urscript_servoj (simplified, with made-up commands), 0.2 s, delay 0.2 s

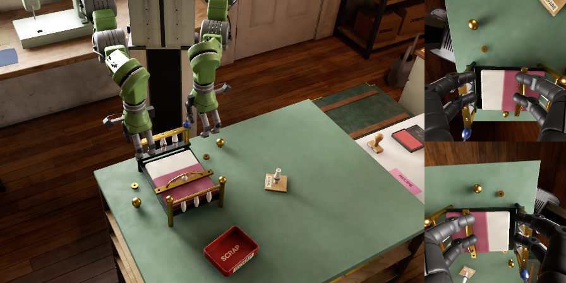R joints -19 4 52 56 123 145 -64, 527 -47 185, 1 1 -100, -91 -42 -1, 56, tips 18 -36 136, 18 36 136, -18 36 136, -18 -37 136. L joints -9 -27 69 73 63 -152 -82, 437 143 185, 1 1 -100, 90 43 1, 56, tips 18 36 136, 18 -36 135, -18 -36 136, -18 36 136. Torso joints 842. Base. Camera 1484 98 1117, -72 5 -69, 4 100 3
right: servoj([-0.3250, 0.0620, 0.9113, 0.9841, 2.1392, 2.5281, -1.1140])
right: rq_move(142)
right: set_thumb([0.018, -0.036, 0.136])
right: set_index([0.018, 0.036, 0.136])
right: set_middle([-0.018, 0.036, 0.136])
right: set_ring([-0.018, -0.037, 0.136])
left: servoj([-0.1599, -0.4696, 1.2129, 1.2692, 1.1046, -2.6586, -1.4282])
left: rq_move(143)
left: set_thumb([0.018, 0.036, 0.136])
left: set_index([0.018, -0.036, 0.135])
left: set_middle([-0.018, -0.036, 0.136])
left: set_ring([-0.018, 0.036, 0.136])
set_torso([0.842])
set_base([0.000, 0.000, 0.0000])

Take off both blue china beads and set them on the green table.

right: servoj([-0.3058, -0.2783, 1.1303, 1.1407, 2.0413, 2.6465, -1.2299])
right: rq_move(143)
right: set_thumb([0.018, -0.036, 0.135])
right: set_ring([-0.018, -0.036, 0.136])
left: servoj([-0.2986, -0.7291, 1.3099, 1.4130, 1.0974, -2.6445, -1.3013])
left: set_thumb([0.018, 0.036, 0.135])
left: set_index([0.018, -0.035, 0.135])
left: set_middle([-0.018, -0.037, 0.135])
set_base([0.000, 0.000, 0.0001])
